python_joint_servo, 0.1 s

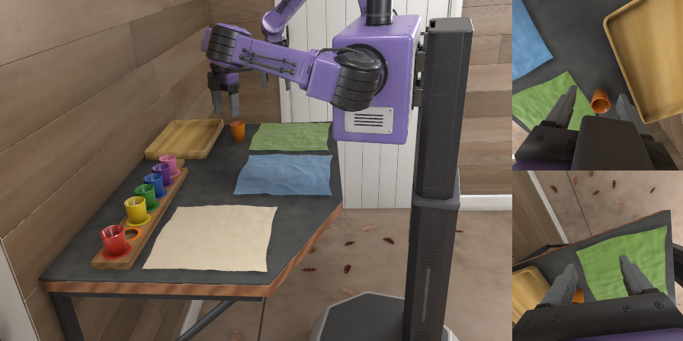R joints 165 19 -2 120 -11 -54 -69, 427 -303 142, 0 0 -100, -100 -8 0, 70. L joints 106 -1 73 68 81 97 -78, 519 -72 124, 0 0 -100, 92 -40 0, 67. Torso joints 750. Base. Camera -89 1148 540, 36 -83 -42, -93 -36 -8
right.servo_j([2.882, 0.333, -0.027, 2.098, -0.192, -0.946, -1.198])
right.gripper.move(0.070)
left.servo_j([1.842, -0.010, 1.280, 1.187, 1.419, 1.693, -1.368])
left.gripper.move(0.067)
torso.move(0.750)
base.move(0.000, 0.000, 0.000)

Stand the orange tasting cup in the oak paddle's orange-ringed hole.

left.servo_j([1.819, -0.092, 1.280, 1.103, 1.419, 1.694, -1.375])
